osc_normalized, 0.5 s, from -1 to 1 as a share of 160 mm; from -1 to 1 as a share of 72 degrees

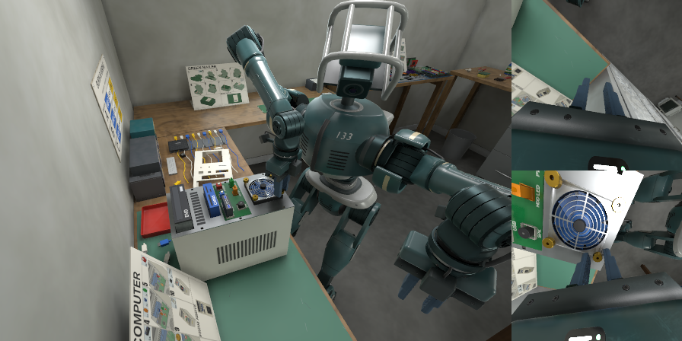R 316 5 272, 0 -1 -100, -99 -16 0, 25. L 400 390 326, 0 0 -100, -14 99 0, 27. Base. Camera 754 350 759, -55 -57 -60, -73 68 2

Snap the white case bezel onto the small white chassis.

[0.052, -0.043, 0.188, -0.003, 0.003, 0.077, 0.54, 0.000, 0.000, 0.000, 0.000, 0.000, 0.000, 0.52, 0.000, 0.000, 0.000]
